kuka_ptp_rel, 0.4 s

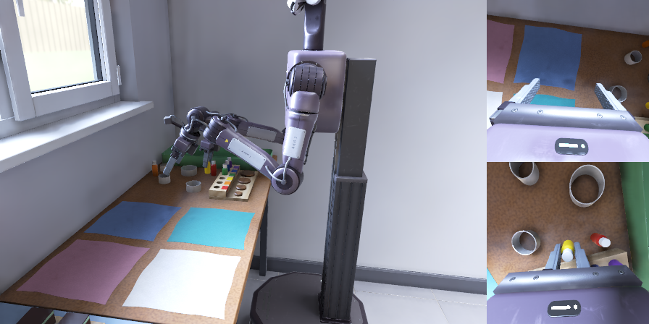R joints 4 5 -17 107 1 -98 29, 485 -147 85, 20 -4 -98, -22 -98 0, 25. L joints 5 5 -12 118 3 -93 9, 528 171 185, 50 -1 -87, 0 -100 1, 110. Torso joints 770. Base. Camera 109 1301 606, 14 -94 -33, -99 -15 1

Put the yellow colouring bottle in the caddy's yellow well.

R: PTP_REL {A1 -2.82, A2 3.21, A3 -8.46, A4 6.71, A5 1.61, A6 -2.87, A7 7.43}
R: GRIP(22.1)
